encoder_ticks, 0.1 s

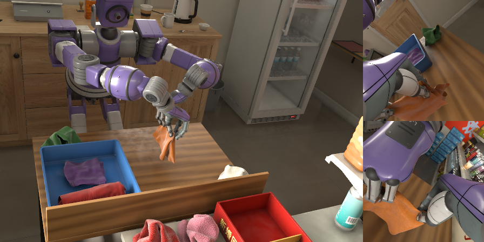R joints 127 -3 -87 41 118 -70 -49, 601 138 163, 0 0 -100, 1 100 0, 0, tips 14 35 125, 19 50 125, 5 49 125, -13 47 121. L joints 107 52 -61 102 106 -78 -44, 501 138 151, 9 0 -100, 1 100 0, 0, tips 14 -40 126, 21 -54 127, 4 -53 126, -13 -48 123. Torso joints 341. Base. Camera 1634 -404 927, -75 41 -52, 39 91 16
3492,2014,1063,2517,3387,1256,1494,0,14,35,125,19,50,125,5,49,125,-13,47,121,3262,2639,1354,3208,3250,1165,1542,0,14,-40,126,21,-54,127,4,-53,126,-13,-48,123,341,0,0,2048

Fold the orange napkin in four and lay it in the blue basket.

3488,2025,1073,2490,3388,1235,1460,0,17,54,118,20,38,121,5,45,123,-13,47,121,3272,2597,1346,3183,3230,1166,1559,0,17,-66,117,20,-38,120,4,-46,123,-13,-47,122,341,0,0,2048
